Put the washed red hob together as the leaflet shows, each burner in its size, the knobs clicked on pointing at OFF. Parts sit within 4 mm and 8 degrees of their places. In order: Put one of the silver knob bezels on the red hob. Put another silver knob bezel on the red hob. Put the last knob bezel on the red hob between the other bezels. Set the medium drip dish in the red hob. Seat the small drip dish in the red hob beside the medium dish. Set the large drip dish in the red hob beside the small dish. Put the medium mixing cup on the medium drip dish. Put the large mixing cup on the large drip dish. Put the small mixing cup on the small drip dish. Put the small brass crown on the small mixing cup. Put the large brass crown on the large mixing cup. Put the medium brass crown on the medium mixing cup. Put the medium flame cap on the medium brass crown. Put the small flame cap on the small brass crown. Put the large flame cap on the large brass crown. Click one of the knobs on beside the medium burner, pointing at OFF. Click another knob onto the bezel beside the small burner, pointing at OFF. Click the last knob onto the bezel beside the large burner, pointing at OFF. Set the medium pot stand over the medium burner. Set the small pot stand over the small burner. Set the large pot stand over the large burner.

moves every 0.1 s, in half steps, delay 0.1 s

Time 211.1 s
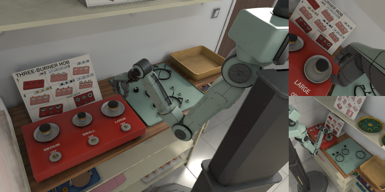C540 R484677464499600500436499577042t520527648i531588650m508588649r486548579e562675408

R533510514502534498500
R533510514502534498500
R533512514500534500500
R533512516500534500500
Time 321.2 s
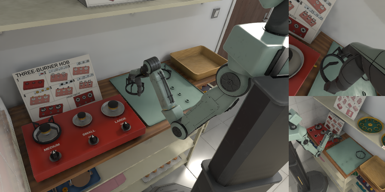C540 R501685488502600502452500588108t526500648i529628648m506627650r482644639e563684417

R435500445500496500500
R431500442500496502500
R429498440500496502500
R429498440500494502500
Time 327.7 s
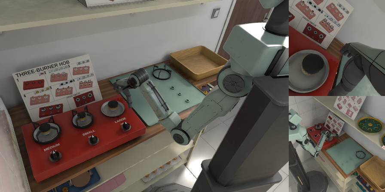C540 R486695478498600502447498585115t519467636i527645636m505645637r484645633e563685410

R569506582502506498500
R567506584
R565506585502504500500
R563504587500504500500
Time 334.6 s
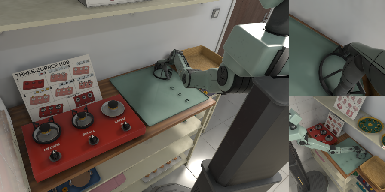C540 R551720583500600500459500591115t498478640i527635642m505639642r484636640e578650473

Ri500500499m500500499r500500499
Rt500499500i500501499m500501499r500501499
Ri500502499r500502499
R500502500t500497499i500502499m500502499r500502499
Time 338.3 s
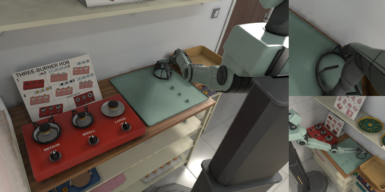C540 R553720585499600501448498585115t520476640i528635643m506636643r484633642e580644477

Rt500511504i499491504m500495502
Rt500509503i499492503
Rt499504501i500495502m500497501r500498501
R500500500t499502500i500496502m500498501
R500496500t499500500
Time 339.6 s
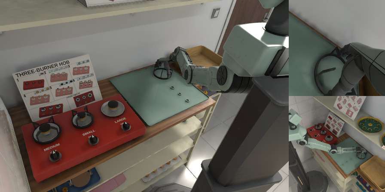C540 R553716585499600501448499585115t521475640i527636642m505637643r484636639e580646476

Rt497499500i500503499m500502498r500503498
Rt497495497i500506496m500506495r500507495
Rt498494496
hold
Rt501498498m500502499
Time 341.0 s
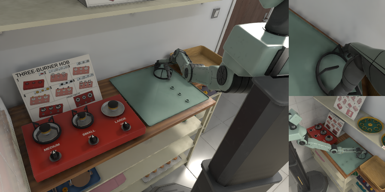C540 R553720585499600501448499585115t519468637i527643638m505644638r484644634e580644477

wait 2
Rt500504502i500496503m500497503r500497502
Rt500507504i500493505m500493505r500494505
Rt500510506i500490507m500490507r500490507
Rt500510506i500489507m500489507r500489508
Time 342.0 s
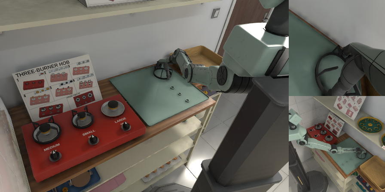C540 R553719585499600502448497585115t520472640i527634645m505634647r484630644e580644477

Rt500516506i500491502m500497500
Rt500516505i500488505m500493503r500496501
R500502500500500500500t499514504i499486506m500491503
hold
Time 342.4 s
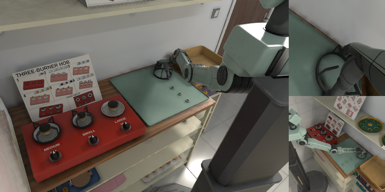C540 R553720585499600501448498585115t520477642i527635644m505636644r484631643e580644477

Rm500492502r501496501
hold
Rt497513503
hold
R500502500
hold
R500500500t496513503i500486504r502495501
R500492498
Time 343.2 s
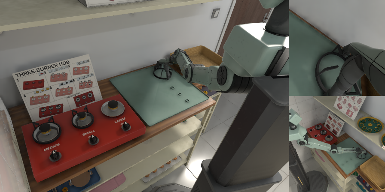C540 R553720585499600502448498585115t521477642i527635644m505636645r483630643e580644477

R500478498
R498472500
R498478502
R500488500
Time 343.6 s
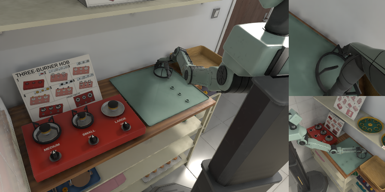C540 R553716585499600501448498585115t520477642i528635644m506636645r484630643e580646476

hold
Rt495513503
hold
hold
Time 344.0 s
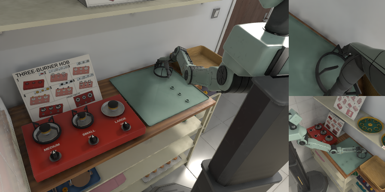C540 R553716585499600501448498585115t520477642i528635644m506636645r484630643e580646476

hold
R500490500
R498484496
R493478490
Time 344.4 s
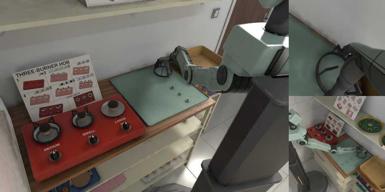C540 R553714585499600501448498585115t519477642i528635644m506636645r484630643e580646476

R489474483
R480476471t498513503i498487504m501493501
R474482459
R467484448
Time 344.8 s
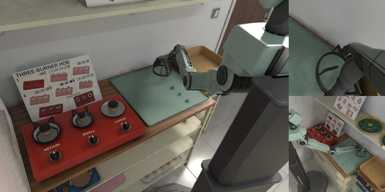C540 R550710580499600502448498585115t519477642i528635644m506636645r484630643e579652471

R461482440
R454480430500498500500
R448478423
R445478417498498500500
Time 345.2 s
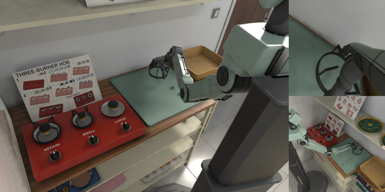C540 R541706566499600503447497585115t519477642i528635644m506636644r484630643e576664459

R441476413t498512503m500492502r502493502
R439476413
R441476411
R441478411498498500500
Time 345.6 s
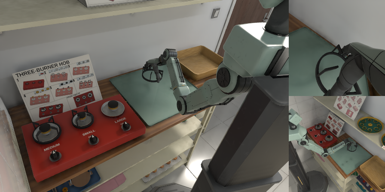C540 R528701546499600502447497585115t520477642i528635644m506636645r484630643e572673446

R441478411
R439476411498498500500
R439476411
R441476411498498500500
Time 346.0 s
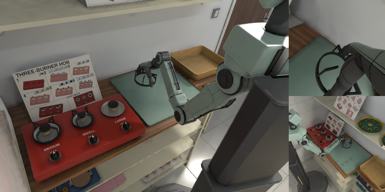C540 R515695527499600503446497584115t520477642i528635644m506636645r484630643e568679434

R441476413
R439478411498498500500
R439478411
R439476411498498500500
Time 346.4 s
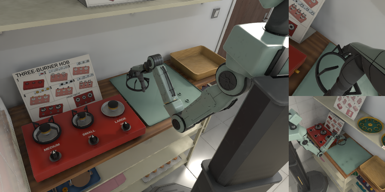C540 R502691507499600502446497584115t520477642i528635644m506636645r484630643e565682425

R441474413
R441476413498498500500
R441478411
R441484411498498500500
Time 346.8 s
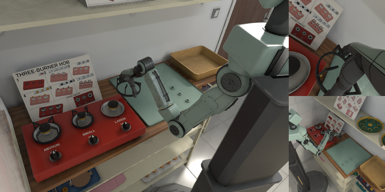C540 R489686487499600502445498584115t520477642i528635644m506636645r484630643e560683418

R441492411
R445496419500498500500
R452500429t497512503i498488504m500493501r502492502
R461508442498498500500
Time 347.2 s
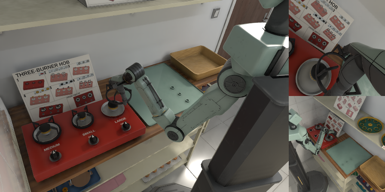C540 R476684468499600503444497583115t520477642i528635644m506636645r484630643e555683412

R470516456
R482526473
R493530488
R500526498
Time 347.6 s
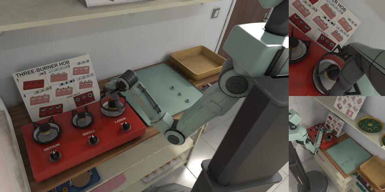C540 R471689460499600502444498583115t520477642i527635644m506636644r484630643e554683407

R502518500
R502508500
R500500500
hold
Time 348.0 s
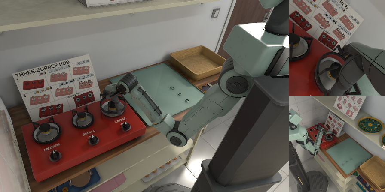C540 R471693459499600502444498583115t520477642i527635644m506636644r484630643e557684406

hold
R500520502
R500542502498500502500
R502540500
R502526500
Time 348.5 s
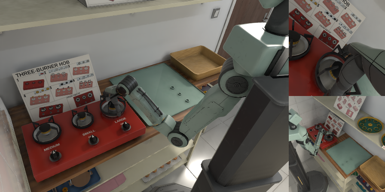C540 R470698460498600501444498583115t520477642i527635644m506636644r484630643e559685405

R500516500t496512503
R500512500
R500506500
hold
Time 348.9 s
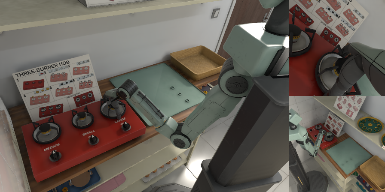C540 R470703460498600501444498583115t520476642i527635644m506636644r484630643e561686404

hold
Rt499506502i499494502m500497501r501496501
Rt501500500i500499500m500499500r500500501
Rt500499500i500501500m500501500r500501500
Rt500499499i500501499m500501499r500501499
Rt498499499m500501499
Rt497499499i500501499m500501499r500501499
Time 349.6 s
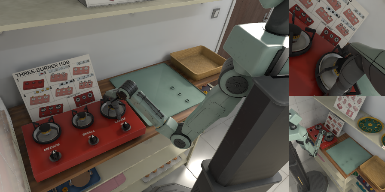C540 R470703460498600501444498583115t520474641i528636643m506637644r484631643e561686404

Rt500496496i500505496m500505496r500506496
R500496500t501492494i500508493m500507494r500510493
R500480500t497494496i500507495r500510493
R500458500t500498498i500504497r500508494
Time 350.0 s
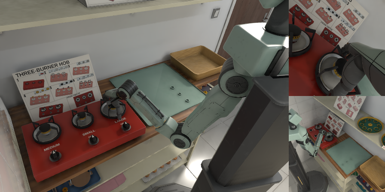C540 R471702460498600501444498583115t520467636i528642638m506643639r484639638e561686404

R500436500500500498500t500502501
R500420500i500499500
R500412500
R500414500498500498500
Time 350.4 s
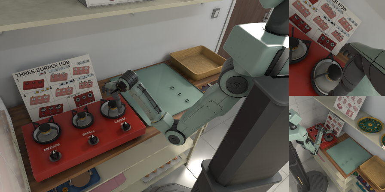C540 R471687460498600501444498583115t519469637i528644637m506645637r483645633e555684407

R500428500498500496500
R500448500
R500472500
hold
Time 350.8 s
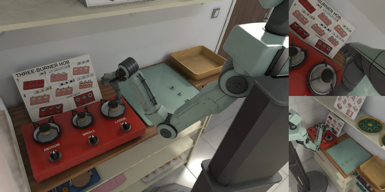C540 R470673460500600500444500583115t519468637i528643637m506645637r484645633e545679412

hold
hold
hold
hold
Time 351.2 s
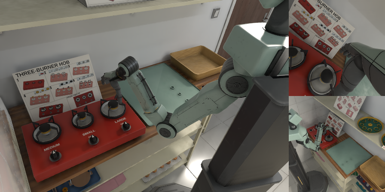C540 R471672460500600500444500583115t519468637i528643637m506645637r484645633e544678413

hold
hold
hold
hold
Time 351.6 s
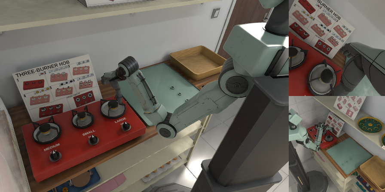C540 R471672460500600500444500583115t519468637i528643637m506645637r484645633e544678413

done
